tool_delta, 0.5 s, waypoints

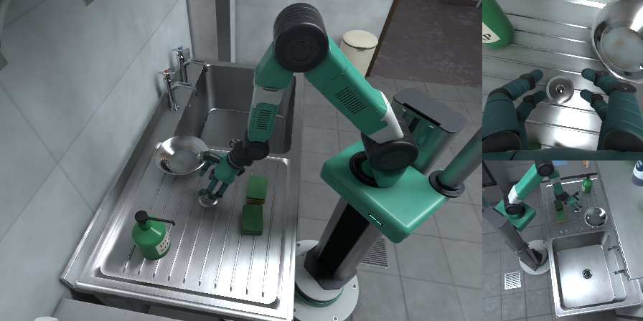R -102 777 558, -59 80 2, -3 -5 100, 56, tips 18 -36 147, 18 36 147, -18 36 147, -18 -36 146. Camera 1139, 1 76 65, 100 -1 0

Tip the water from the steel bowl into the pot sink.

R504561473489501422501t500500500i500501500m500499500r500500500
